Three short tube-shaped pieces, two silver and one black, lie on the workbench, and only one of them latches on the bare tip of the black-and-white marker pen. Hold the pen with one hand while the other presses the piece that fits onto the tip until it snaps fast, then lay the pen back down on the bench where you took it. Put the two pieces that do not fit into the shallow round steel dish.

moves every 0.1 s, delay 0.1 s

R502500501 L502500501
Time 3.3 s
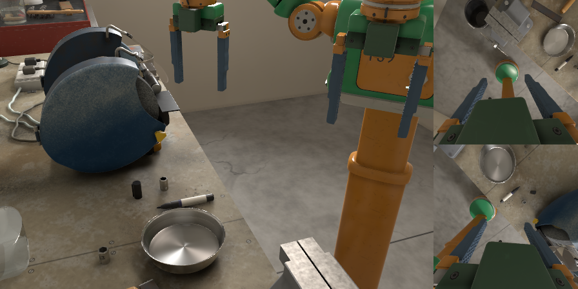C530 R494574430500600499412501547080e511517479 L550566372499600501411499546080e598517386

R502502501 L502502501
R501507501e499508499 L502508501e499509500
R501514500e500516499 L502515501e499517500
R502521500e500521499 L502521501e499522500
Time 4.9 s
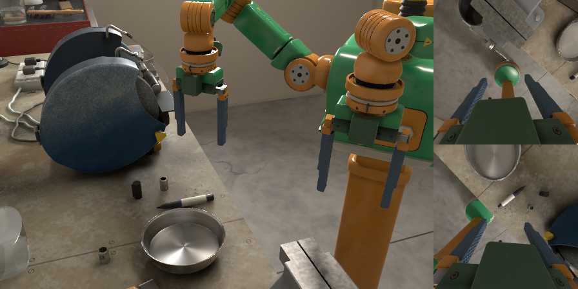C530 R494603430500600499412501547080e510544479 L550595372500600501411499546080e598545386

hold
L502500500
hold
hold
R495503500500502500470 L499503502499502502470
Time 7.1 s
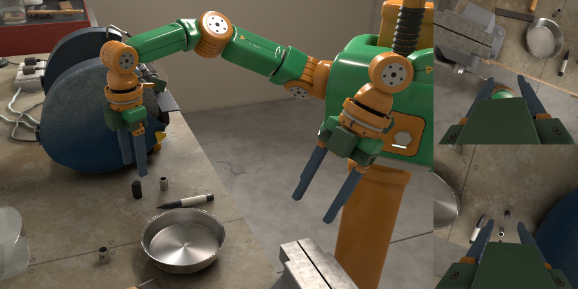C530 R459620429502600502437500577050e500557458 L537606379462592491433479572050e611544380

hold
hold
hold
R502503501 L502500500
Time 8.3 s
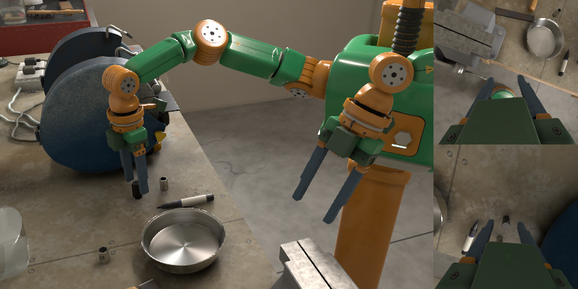C530 R458631430502600502437500578050e498561459 L538606379462592491433479572050e612544380

hold
hold
R502499501500500500460
R502499500500500500460
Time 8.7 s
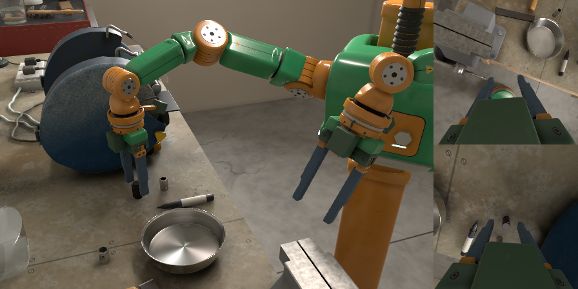C530 R458632430502600502437500578046e498561459 L538606379462592491433479572050e612544380

R502500500500500500465
hold
R502499501 L501500501
R502495501 L499500502499501502500
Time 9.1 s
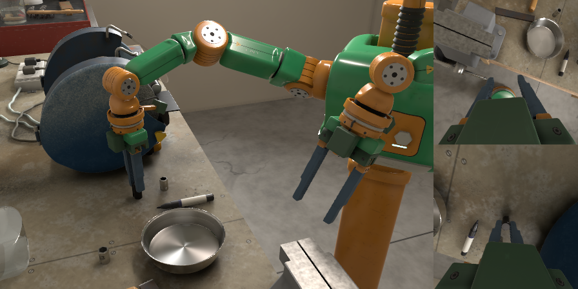C530 R458632430502600502437500578017e498562459 L538606379462592491433479572050e612544380

R502489501 L496501504497504504500
R503481500 L492502506495507506500
R506474498499500499500 L488503508494510509500
R515474493498501497500 L486503509493512511500
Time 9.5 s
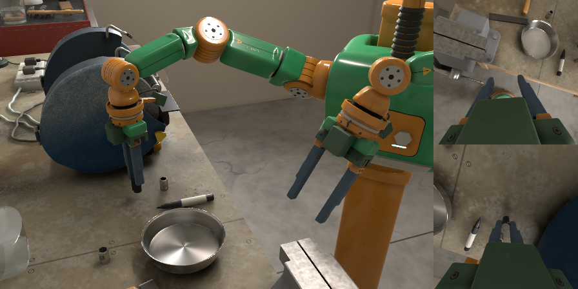C530 R459626429502600501437500578017e498560459 L535607381455589489440479577050e612544380

R525478487498503494500 L485503510493513511500
R537483481497505490500e505489497 L484502511493513511500e496497504
R545488476495506488500e505490499 L483502511492513512500
R549490473494506487500 L484502511492513512500
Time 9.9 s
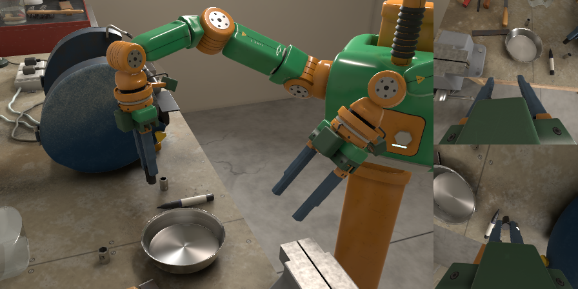C530 R470617423512599497442509581017e500555459 L528608386439579491459479589050e611543380

R550490473494507487500 L484502512492513512500
R548491474495507487500 L484503512493513511500
R544492476495506488500e498503502 L485504513493514511500
R533493482496504491500 L485503513493513512500
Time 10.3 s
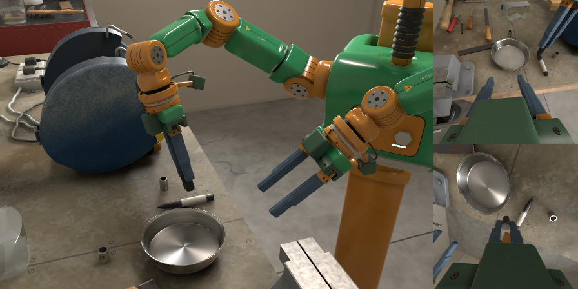C530 R489614411527595488453524585017e502552460 L521610391426567496480484597050e608543382

R521495488497503494500 L485502512493513512500
R511498495498502496500 L485502512492513512500
R505499499 L485503513492513512500
L485503513492513512500
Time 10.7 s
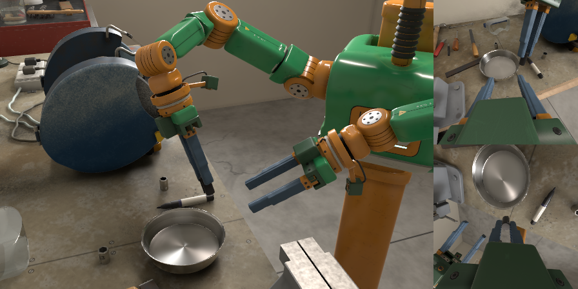C530 R496612407534593483458531585017e502553461 L514611396416553506502492600050e606556373

L486503513492513511500
L487503512493512511500
L489503511493511510500
R502500501 L492502509495509507500
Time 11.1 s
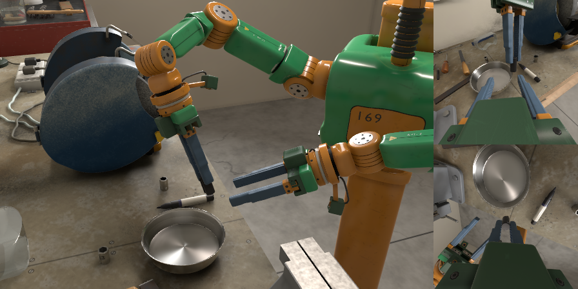C530 R496612406534592483458531585017e502553461 L507612402410540517520504598050e604569369

L496501506497506505500
L499500503
hold
hold
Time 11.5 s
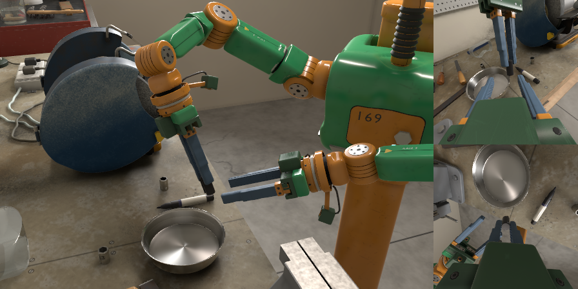C530 R496612407534592483458531585017e502553461 L505613404409535522527509596050e603575369

L501500501499500500500
hold
L500499502
L497499504500500501500
L492500507
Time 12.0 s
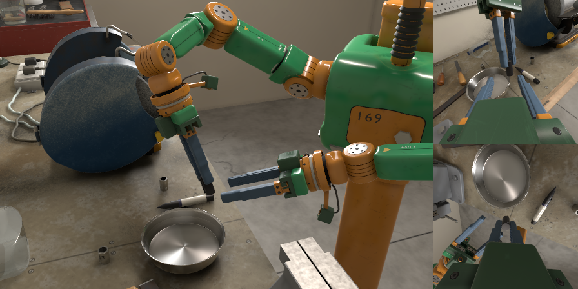C530 R496612407534592483458531585017e502553461 L505612404409535522527510596050e603575369

L487502510499501502500
L484503511499501502500
L484504509
L487504506
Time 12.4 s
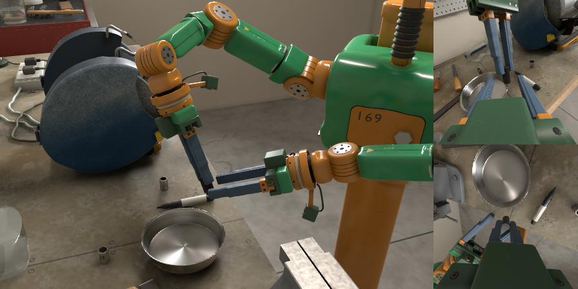C530 R496612407534592483458531585017e502553461 L498614408408533522527511596050e598578372

L492503504
L496501502
hold
L501500500
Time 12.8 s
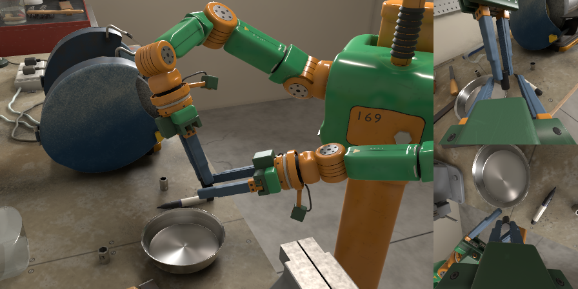C530 R496612407534592483458531585017e502553461 L495615410408533522527511596050e594579375

hold
L502500500500500501460
L502500500500500501460
L502500500500500500460
L501499501500500500480
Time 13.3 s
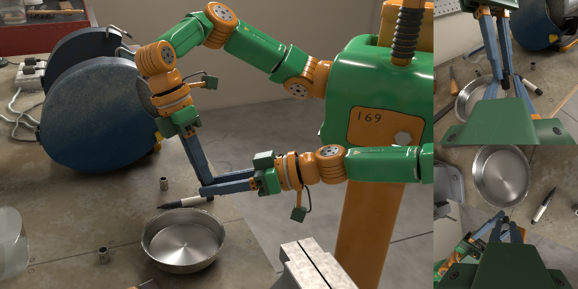C530 R496612407534592483458531585017e502553461 L495615409408533522527511596020e594580375

hold
hold
R502500500
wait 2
R502500500500499500528
